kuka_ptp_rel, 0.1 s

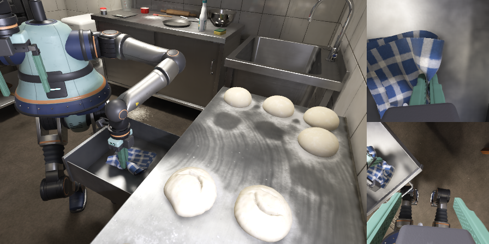R joints 129 7 -99 73 128 -97 66, 411 3 351, 0 0 -100, 0 -100 0, 80. L joints 88 47 -104 104 85 -76 107, 426 212 36, -1 -1 -100, 76 -65 0, 4. Torso joints 234. Camera 1010 219 626, -77 27 -58, 31 95 5

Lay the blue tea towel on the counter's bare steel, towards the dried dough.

L: PTP_REL {A1 2.09, A2 0.56, A3 1.63, A4 0.82, A5 2.07, A6 -2.73, A7 -0.05}
L: GRIP(0.0)
